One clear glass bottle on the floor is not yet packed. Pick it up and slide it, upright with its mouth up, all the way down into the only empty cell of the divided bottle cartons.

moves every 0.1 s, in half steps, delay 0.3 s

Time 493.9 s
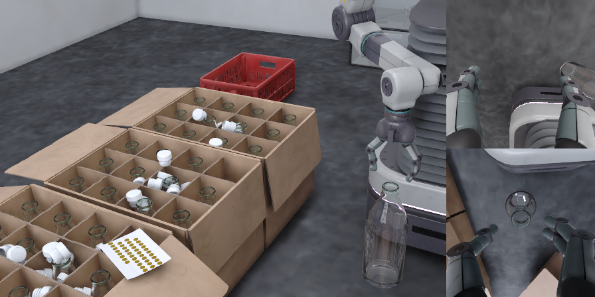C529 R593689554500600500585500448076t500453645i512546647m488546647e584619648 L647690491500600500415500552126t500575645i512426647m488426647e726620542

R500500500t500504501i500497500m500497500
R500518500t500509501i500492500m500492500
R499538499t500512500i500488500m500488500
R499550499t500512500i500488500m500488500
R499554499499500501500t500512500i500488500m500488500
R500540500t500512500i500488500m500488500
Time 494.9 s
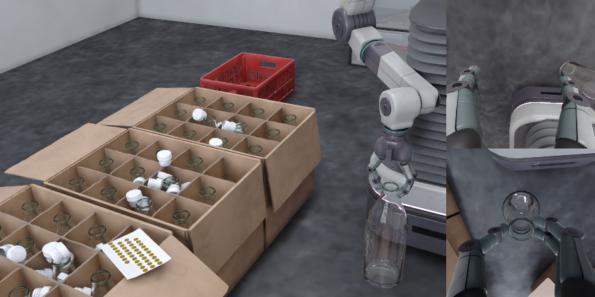C529 R593702553500600500585500448041t500471646i512529647m488529647e584620645 L647690491500600500415500552126t500575645i512426647m488426647e726620542

Rt500528488i500480493m500480493
hold
R501498501t500527488i500479493m500480493
hold
hold
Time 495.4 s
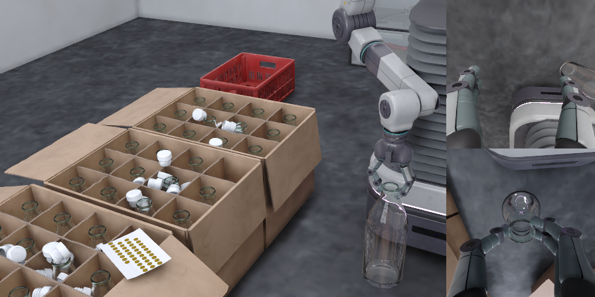C529 R593704553500600500585500448032t500475645i512525646m488524646e584620645 L647690491500600500415500552126t500575645i512426647m488426647e726620542

hold
R499494501
R496486499
R492474497
R485460495
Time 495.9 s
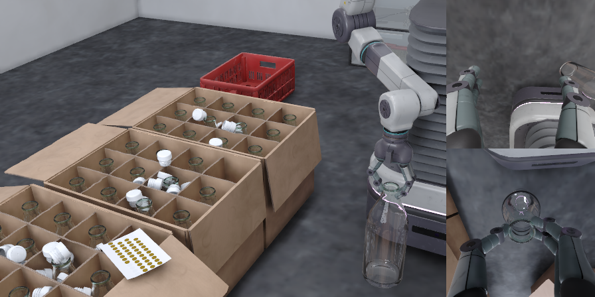C529 R593704553500600500585500448032t500476644i512524646m488524646e584620645 L647690491500600500415500552126t500575645i512426647m488426647e726620542

R476446495500504500500
R469430494500508500500
R459418489500510500500
R449412488500514500500t500526489i500477492m500483494
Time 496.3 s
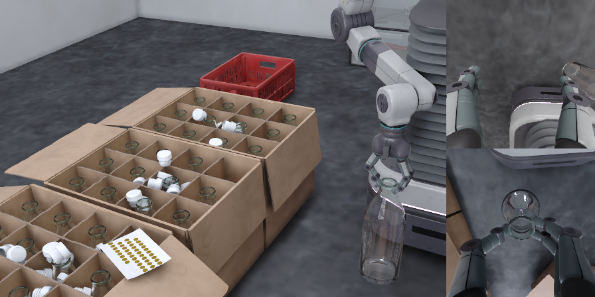C529 R591700553500600500585500448030t500477644i512525646m488522645e583619646 L647690491500600500415500552126t500575645i512426647m488426647e727620542

R442412489500516500500
R435408488500518500500
R431408489500518500500e492508474
R429410487500516500500
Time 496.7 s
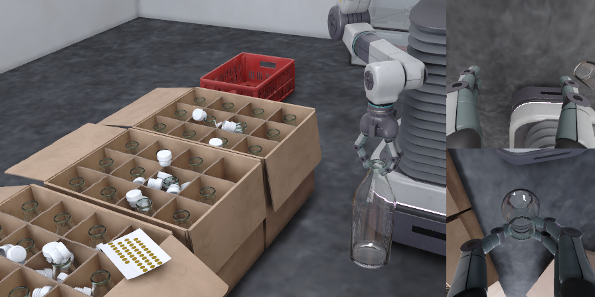C529 R581682550500600499580500440030t500477644i512525646m488522645e581619646 L647690491500600500415500552126t500575645i512426647m488426647e727620542

R429412487501516501500
R429412490501518501500
R434418495500516500500
R438424496500514500500e462502464
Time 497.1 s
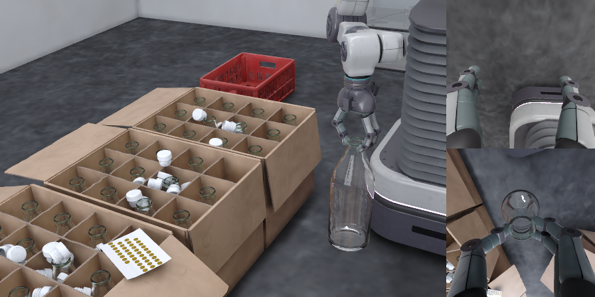C529 R567665548500600499572499431030t500477644i512526646m488522645e579620643 L647690491500600500415500552126t500575645i512426647m488426647e727620542

R438422499500516500500e393476487
R435418502500516500500e341446506
R431416509501516499500e350432512
R426414516501518499500e377428511
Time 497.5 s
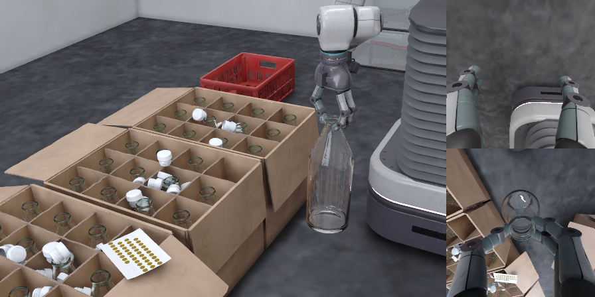C529 R551647546500600499562499422030t500477644i512526646m488522645e573621635 L647690491500600500415500552126t500575645i512426647m488426647e727620542

R426414521500518500500e405432517
R425420528500518500500e426436524
R426432538500518500500e437430539
R421440548500518500500e441412557
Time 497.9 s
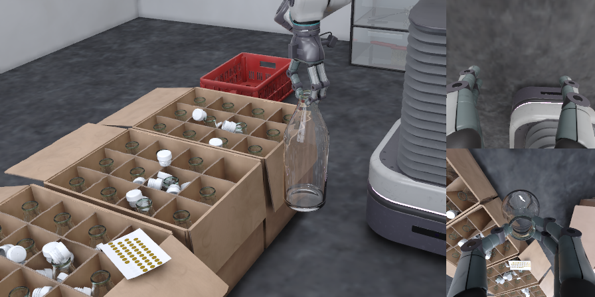C529 R535630548500600500552500414030t500477644i512526646m488522645e543608638 L647690491500600500415500552126t500575645i512426647m488426647e727620542

R424454557500518500500e455406566
R423464564500518500500e472410572
R425480567500516500500i500476491m500483495e490426565
R427490565500516500500e506446555
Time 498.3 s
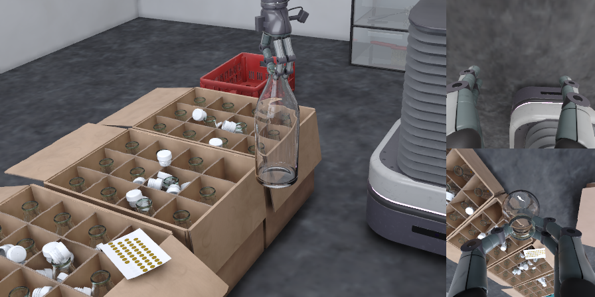C529 R521618556500600499542499409030t500477644i512526646m488522645e529592647 L647690491500600500415500552126t500575645i512426647m488426647e727620542

R437498561500516500500e515470541
R444504557501514501500e514478534
R454508547501510501500e512490524
R465504533
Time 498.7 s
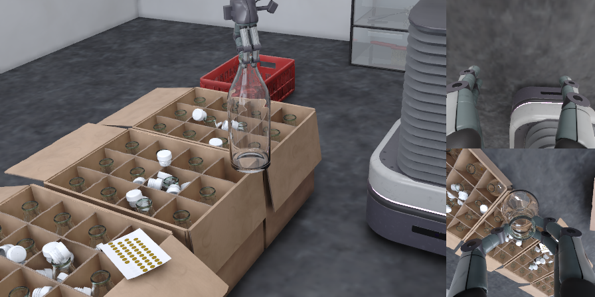C529 R502615571501600499528499404030t500477644i512526646m488522646e527576662 L647690491500600500415500552126t500575645i512426647m488426647e727620542

R476500524
R487498515
R494496508
hold
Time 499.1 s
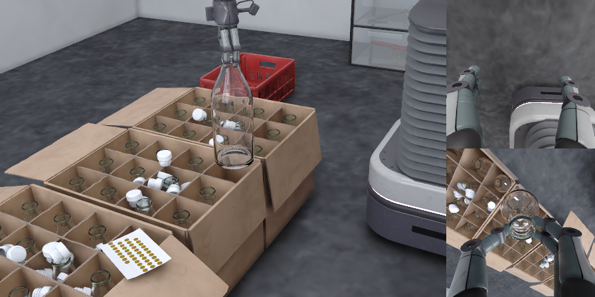C529 R492618580501600499522499403030t500477644i512526646m488522646e531575668 L646690491500600500415500552126t500575645i512426647m488426647e727620542

hold
hold
hold
hold
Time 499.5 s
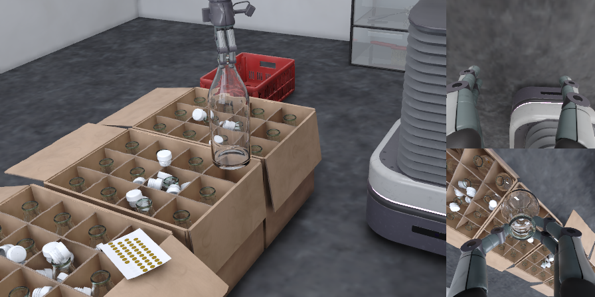C529 R491619582500600499522499403030t500477644i512526646m488522646e532576669 L647690491500600500415500552126t500575645i512426647m488426647e727620542

R506488500
hold
hold
hold
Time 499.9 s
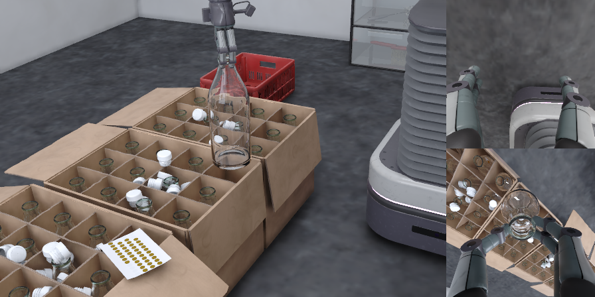C529 R491619582500600499522499403030t500477644i512526646m488522646e532576669 L647690491500600500415500552126t500575645i512426647m488426647e727620542

R500494500
R499498499
R497500500
R497500500t500525490i500475490
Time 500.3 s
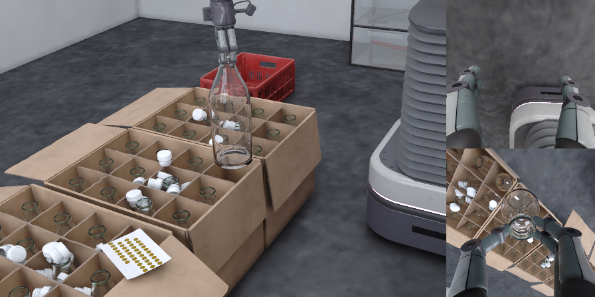C529 R491619582500600499522499403030t500477644i512526646m488522646e532576669 L647690491500600500415500552126t500575645i512426647m488426647e727620542

R497500500
R497500500
R499502499
R499502499
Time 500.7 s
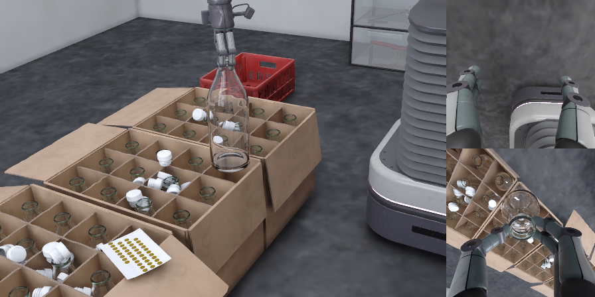C529 R490621582500600499522499403030t500477644i512526646m488522646e532575668 L647690491500600500415500552126t500575645i512426647m488426647e727620542

R501502501
R504500501
R507498502
R507496502
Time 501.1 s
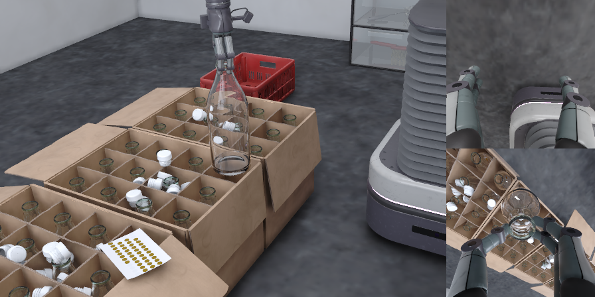C529 R489623581500600499522499403030t500477645i512525646m488522646e531575668 L647690491500600500415500552126t500575645i512426647m488426647e727620542

R508498503
R508498503
R507498502
R506500500
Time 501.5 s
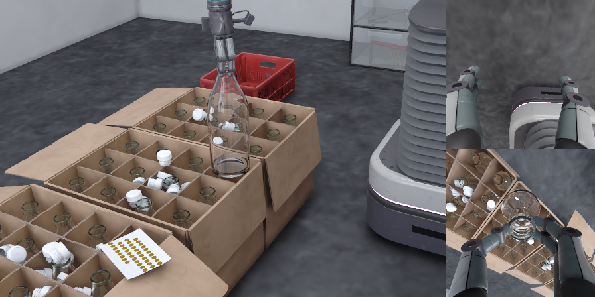C529 R490625581500600499522499403030t500477645i512525646m488522646e532575669 L647690491500600500415500552126t500575645i512426647m488426647e727620542

R504500501
R503498500
R503494500
hold
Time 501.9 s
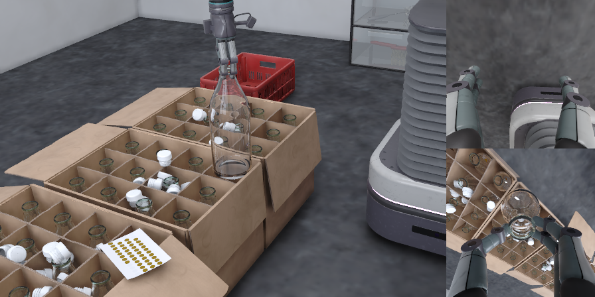C529 R491627582500600499522499403030t500477645i512525646m488522646e533576669 L647690491500600500415500552126t500575645i512426647m488426647e727620542

hold
hold
R501510501
R501532501
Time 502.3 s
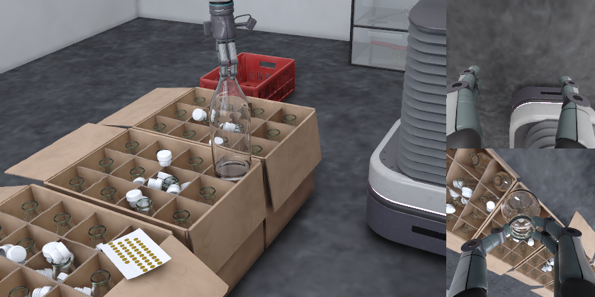C529 R491627582500600499522499403030t500477645i512525646m488522646e533576669 L647690491500600500415500552126t500575645i512426647m488426647e727620542

R501554501
R500566500
R500582500
R501588499
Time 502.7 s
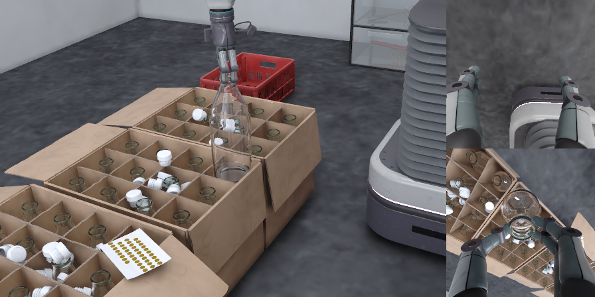C529 R491633582500600499522499402030t500477645i512525646m488522646e533576669 L647690491500600500415500552126t500575645i512426647m488426647e727620542

R500594500
R500590500
R500592500
R500592500
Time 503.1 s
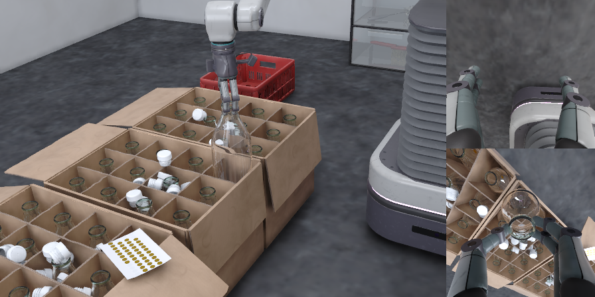C529 R491651581501600500522500403030t500477645i512525646m488522646e533578668 L647690491500600500415500552126t500575645i512426647m488426647e727620542

R501594499
R501592499
R501578499
R501566499
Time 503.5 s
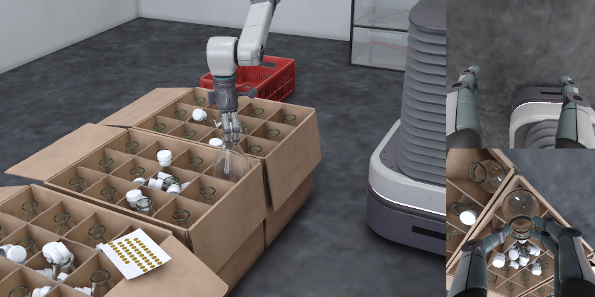C529 R490673581501600500522500403030t500477645i512525646m488522646e533584663 L647690491500600500415500552126t500575645i512426647m488426647e727620542

R501548499
R500538500
R500526500
R501514499
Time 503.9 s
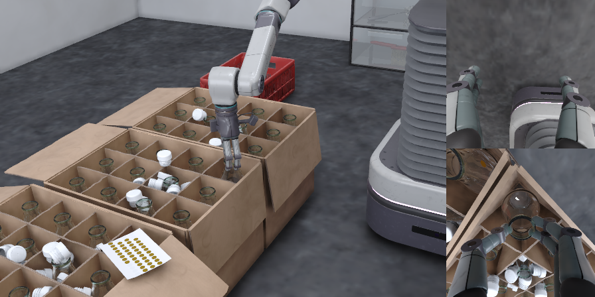C529 R490695581501600500522499403030t500477645i512525646m488522646e536593656 L647690491500600500415500552126t500575645i512426647m488426647e727620542

R501506501
R501502501
hold
hold
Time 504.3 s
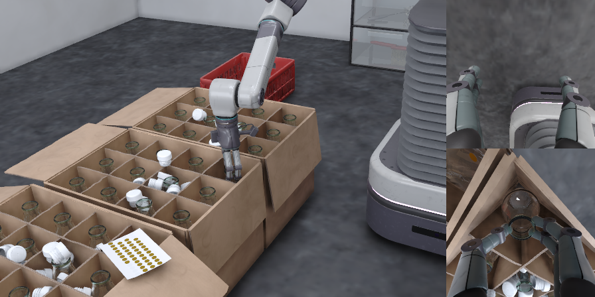C529 R490701581501600499522499403030t500477645i512525646m488522646e538597652 L647690491500600500415500552126t500575645i512426647m488426647e727620542

R500504500t500519493i500481493m500488496
R499504499t500507498i500493498m500496499
Rt500499500i500501500m500501500
R501504501t500499500i500501500m500501500
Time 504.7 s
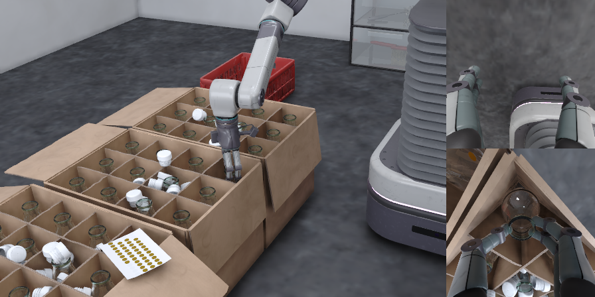C529 R490702581500600499522499403030t500477645i512525646m488522646e538598652 L647690491500600500415500552126t500575645i512426647m488426647e727620542

Rt500499500i500502500m500502500
Rt500498500i500502500m500503500
Rt500494500i500505500m500507500
R503494500t500490500i500508500m500510500
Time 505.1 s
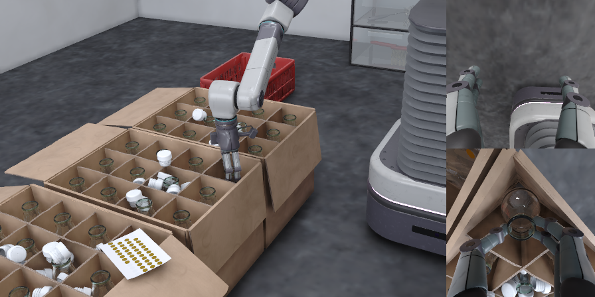C529 R489702581500600499522499403034t500474645i512527646m488523646e538598651 L647690491500600500415500552126t500575645i512426647m488426647e726620542

R503488500i500506501m500508501
R501476501t500495501i500503501m500506501
R500460500
R500442500i500499500
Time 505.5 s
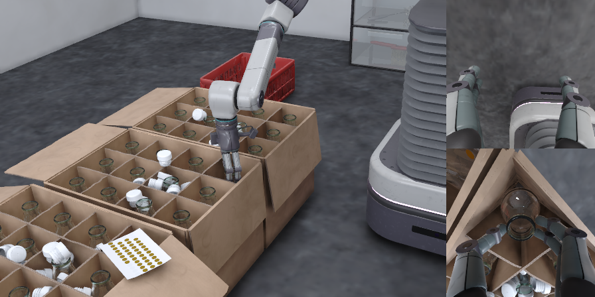C529 R490702581500600499522499403048t500467645i512533646m488530646e538598651 L647690491500600500415500552126t500575645i512426647m488426647e727620542

R500420503
R501408501e487464529
R500412500
R501428501
